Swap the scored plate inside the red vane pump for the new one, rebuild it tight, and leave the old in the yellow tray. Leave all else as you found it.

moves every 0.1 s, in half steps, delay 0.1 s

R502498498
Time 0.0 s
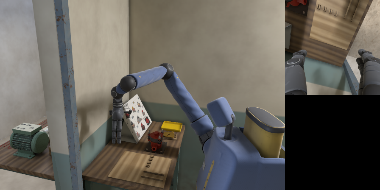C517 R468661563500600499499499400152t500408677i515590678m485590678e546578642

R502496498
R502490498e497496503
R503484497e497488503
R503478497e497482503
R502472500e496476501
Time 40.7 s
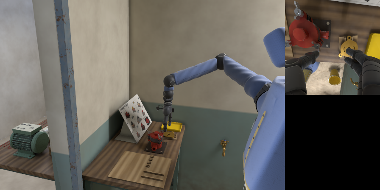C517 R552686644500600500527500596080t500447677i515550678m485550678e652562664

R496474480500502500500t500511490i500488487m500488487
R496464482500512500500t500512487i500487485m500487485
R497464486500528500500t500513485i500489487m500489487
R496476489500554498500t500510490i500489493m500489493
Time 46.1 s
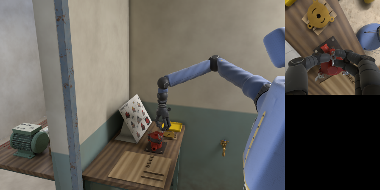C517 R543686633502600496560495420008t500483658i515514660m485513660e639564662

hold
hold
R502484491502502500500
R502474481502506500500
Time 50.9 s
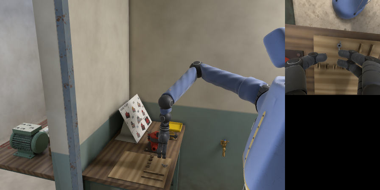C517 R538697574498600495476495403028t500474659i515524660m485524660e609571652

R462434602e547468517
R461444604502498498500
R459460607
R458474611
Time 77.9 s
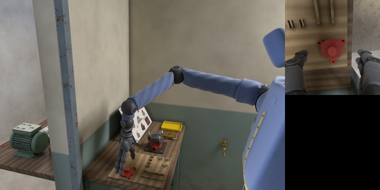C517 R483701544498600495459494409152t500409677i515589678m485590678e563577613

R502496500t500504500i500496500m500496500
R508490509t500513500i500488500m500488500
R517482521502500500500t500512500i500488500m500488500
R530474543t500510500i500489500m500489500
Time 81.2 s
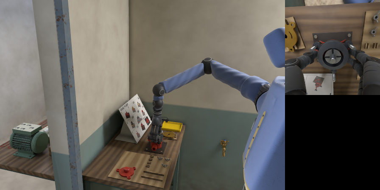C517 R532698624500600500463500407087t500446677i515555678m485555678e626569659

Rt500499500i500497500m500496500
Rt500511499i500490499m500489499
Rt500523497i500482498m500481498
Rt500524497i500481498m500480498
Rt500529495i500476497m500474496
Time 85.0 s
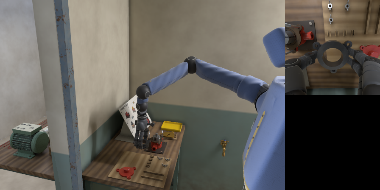C517 R504693585503600501463502407083t500447676i515552678m485552678e586568635

R478556462e459542472
R486546472e471536480
R493532485e486530491
R499524496e493522495
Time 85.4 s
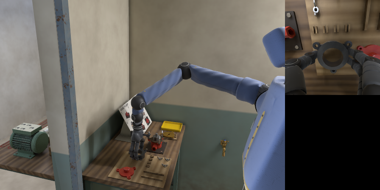C517 R499707578503600501463502407083t500447676i515552678m485552678e579576631

R502516500e495516497
R502508498500500500500e498514500
R502500498e495510497
Re498506498
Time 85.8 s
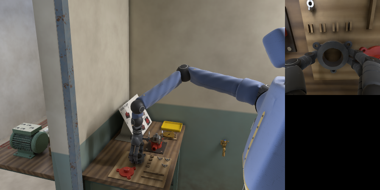C517 R499712578503600500463501407083t500447676i515552678m485552678e578578630

R502492498
hold
R502498498t500522497i500482498m500481498
R502498498t500508500i500494500m500493500
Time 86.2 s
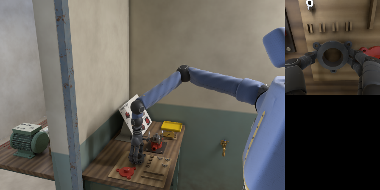C517 R499712578502600500463501407083t500447676i515552678m485552678e578579631

Rt500499500i500501500m500501500
R502496498t500498500i500502500m500502500
Rt500497500i500503500m500503500
Rt500497500i500504500m500504500
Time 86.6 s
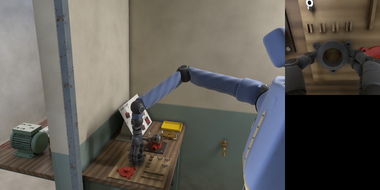C517 R499712578502600500463501407088t500444676i515554678m485555678e578579631

Rt500491500i500509500m500509500
Rt500493500i500507500m500507500
Rt500496500m500504500
hold
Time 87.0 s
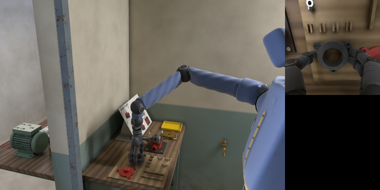C517 R499712578503600501463501407103t500436677i515562678m485562678e578578630

R502496498
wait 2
R502496498
R502492498
R502480498
R502462500e507480505
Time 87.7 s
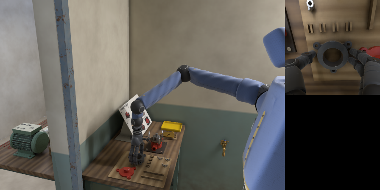C517 R499711578503600501463501407103t500436677i515562678m485562678e579578631

R508436509e517464511
R517416521e531452520
R531404540e553448536
R545400558500500500500e569448545
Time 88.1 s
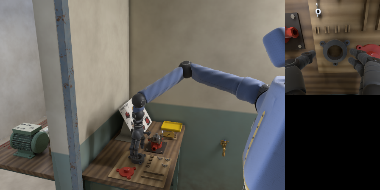C517 R502696582502600501463501407103t500436677i515562678m485562678e587567636

R554414572498500500500e580458550
R560436581e587472553
R567464594500500500500e594488556
R573484601e598500555
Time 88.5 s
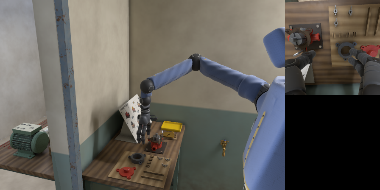C517 R514680598500600499463500407103t500436677i515562678m485562678e607559648

R573494601500500500500e599512552
R569498594e594514545
R551508569500500500500e568512531
R531522540
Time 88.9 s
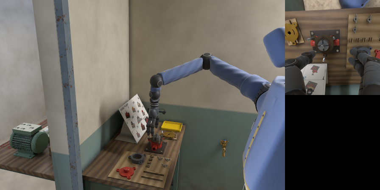C517 R529679620499600499463499407103t500436677i515562678m485562678e627561658

R514540517
R505552505
R502556500
R503556497
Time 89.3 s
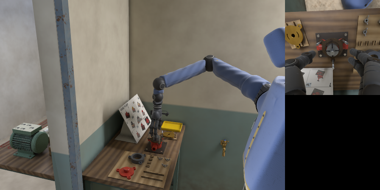C517 R532689624500600499463499407103t500436677i515562678m485562678e627567659

R502548498e492524502
R502538498e492518500
R502526498
R502520498
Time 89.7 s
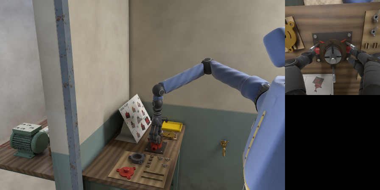C517 R532700625500600499463499407103t500436677i515562678m485562678e625571659

R502510498
hold
R502496498
hold
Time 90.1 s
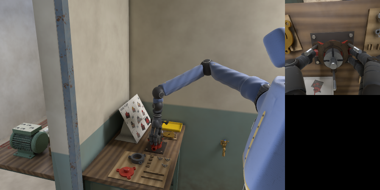C517 R532702625500600499463499407103t500436677i515562678m485562678e625572659

Rt500507500i500497500m500496500
Rt500514500i500489500m500488500
Ri500489500m500488500
Rt500502500i500497500m500501500
Rm500499500
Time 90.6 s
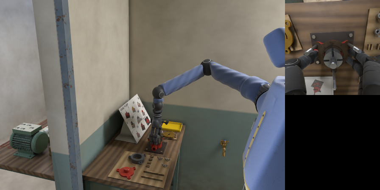C517 R532702625500600499463499407088t500445677i515555678m485556678e625572659

Rt500506500i500495500m500493500
Rt500514499i500488499m500486499
Rt500514499
Rt500519498i500484499m500483499
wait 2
R502488498
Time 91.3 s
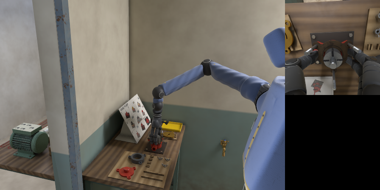C517 R532702624500600499463499407083t500447677i515553678m485552678e625572659

R502480498
R500470498
R502460498
R502456498
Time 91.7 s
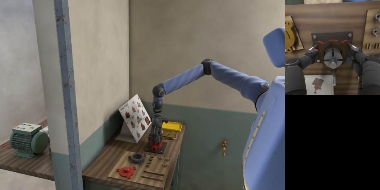C517 R532698625500600499463499407083t500447677i515552678m485552678e627570659

R501454496
R499456496e504482499
R500458498e504484499
R502460498e504486499
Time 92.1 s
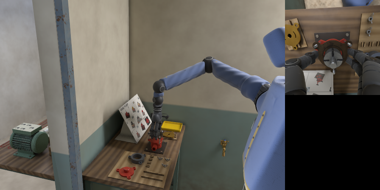C517 R532690625500600499463499407083t500447677i515552678m485552678e628566659

R502462498e504488499
R502466498e504490499
R501474496e502494500
R501482496e500498500
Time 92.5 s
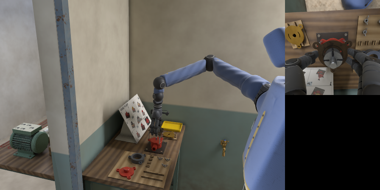C517 R532684624500600499463499407083t500447677i515552678m485552678e629564659

hold
R502494498
hold
R502492498
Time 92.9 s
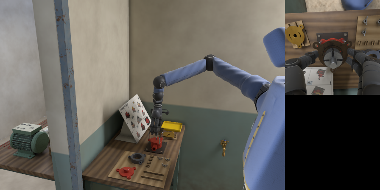C517 R532684624500600499463499407083t500447677i515552678m485552678e629564659

R501484496
R501476494
R500470482
R499472465
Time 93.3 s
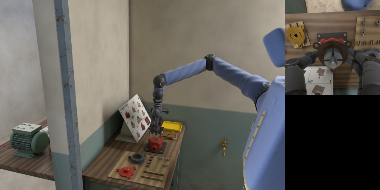C517 R532680623500600499463499407083t500447677i515552678m485552678e629562659

R496480442e475490489
R493490420e462492484
R492494406e455496481
R493496399e451502480
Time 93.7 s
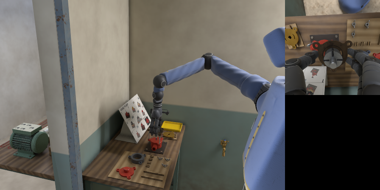C517 R530679607500600499463499407083t500447677i515552678m485552678e621560655

R493502399e446502477
R493508399e443504473
R493514401e443510473
R494520403e441518472
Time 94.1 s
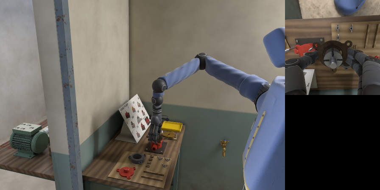C517 R528682585500600500463500407083t500447677i515552678m485552678e608561649

R494528405e438520468
R494534407e437524464
R494536407e437528462
R494538407e436530458
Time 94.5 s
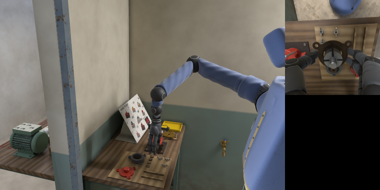C517 R527691565500600500463500407083t500447677i515552678m485552678e592565640

R495540409498502500500e437530456
R495540409e439536456
R494536413e441538451
R495534421e447534452
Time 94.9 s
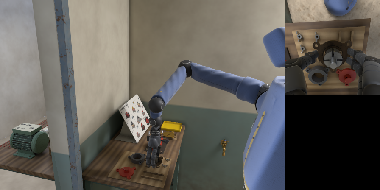C517 R525701545501600499462500408083t500447677i515552678m485552678e577572629

R497532437e459530462
R497528458e475530477
R500524480e490526492
R503524493e495520495
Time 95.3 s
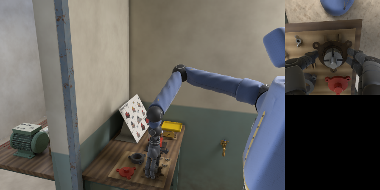C517 R524709536501600499462499408083t500447677i515552678m485552678e570578622

R502516498e500516502
R500508498e500512500
hold
R502496498500500500500
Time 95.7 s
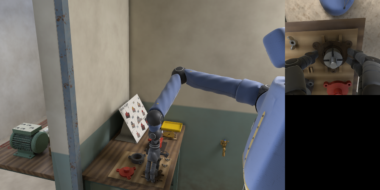C517 R524712536500600499462499408083t500447677i515552678m485552678e569580621

hold
hold
R502500498t500515499i500489499m500488499
R502498498t500505500i500496500m500496500
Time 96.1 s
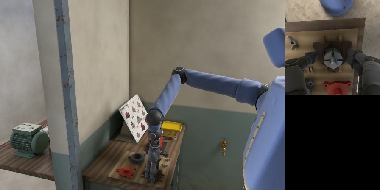C517 R524712536500600499462499408083t500447677i515552678m485552678e569580622

Rt500499500i500501500m500501500
Rt500498500i500502500m500502500
Rt500497500i500503500m500503500
Rt500496500i500504500m500504500
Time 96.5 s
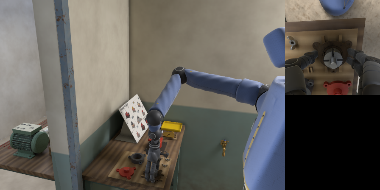C517 R524712536500600499462499408088t500444677i515555678m485555678e569580622

Rt500491500i500508500m500508500
Rt500493500
hold
hold
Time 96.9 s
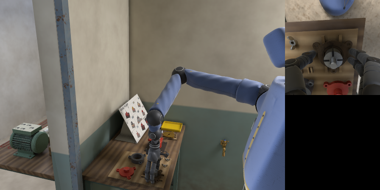C517 R524712536501600499462499408104t500436677i515562678m485562678e569580622

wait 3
R502496498
R502492498
R502480498
R502462498
R502432498
